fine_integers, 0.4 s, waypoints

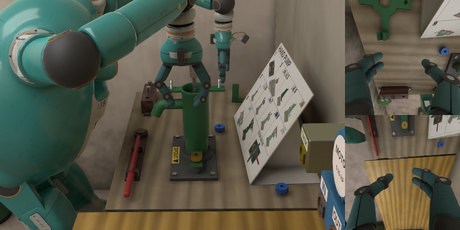R 385 -257 296, 1 3 -100, 100 0 1, 40, tips 0 -29 146, 12 28 146, -12 28 146. L 491 315 137, 0 1 -100, -7 -100 -1, 83, tips 0 51 145, 12 -50 146, -12 -49 147. Base. Camera 437 -1281 757, -7 90 -44, 100 6 -4
38496,-25695,29565,-22066,-22147,-463,4024,0,-2909,14579,1152,2824,14644,-1151,2827,14649,49076,31467,13652,-31320,1052,29,8301,0,5062,14540,1152,-4957,14646,-1151,-4942,14665,0,0,0

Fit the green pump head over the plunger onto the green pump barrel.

38482,-26086,29564,-22215,-22299,-162,4080,0,-2919,14576,1152,2883,14638,-1151,2885,14642,52290,33023,12842,-30381,7763,50,8346,0,5077,14514,1152,-4994,14644,-1151,-4979,14663,-11,-7,0
